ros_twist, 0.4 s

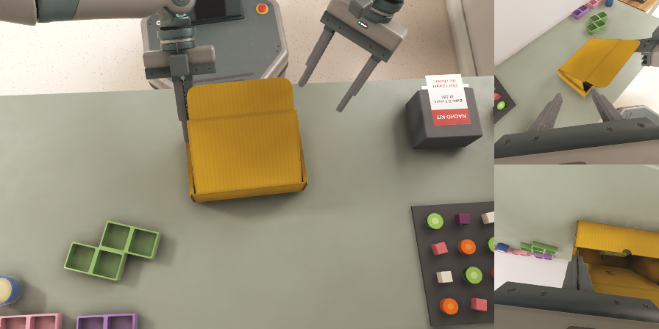R 624 -89 97, 81 -4 -58, 5 100 0, 2. L 606 171 172, 37 -40 -84, -70 -71 3, 73. Base. Camera 923 -28 899, -26 5 -96, 16 99 1

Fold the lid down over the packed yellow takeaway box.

right_twist: {linear: {x: 0.000, y: 0.000, z: 0.000}, angular: {x: 0.00, y: 0.00, z: 0.00}}
right_gripper: {position: 0.000}
left_twist: {linear: {x: 0.007, y: -0.046, z: 0.037}, angular: {x: 0.16, y: 0.51, z: -1.08}}
left_gripper: {position: 0.104}
cmd_vel: {linear: {x: 0.000, y: 0.000}, angular: {z: 0.000}}
